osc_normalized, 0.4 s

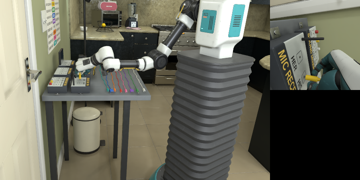R 571 -444 920, -7 -69 -72, 98 -17 7, 8, tips 15 30 124, 15 62 126, 7 44 65, -10 42 58, -22 41 52. Base. Camera 1088 828 1338, -55 -76 -34, -82 56 6

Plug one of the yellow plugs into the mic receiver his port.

[0.001, -0.001, 0.027, 0.000, 0.000, 0.000, 0.84, 0.000, 0.000, 0.000, 0.000, 0.000, 0.000, 0.000, -0.001, 0.028, 0.001, -0.009, 0.029, 0.000, -0.003, 0.025, 0.000, 0.000, 0.000]
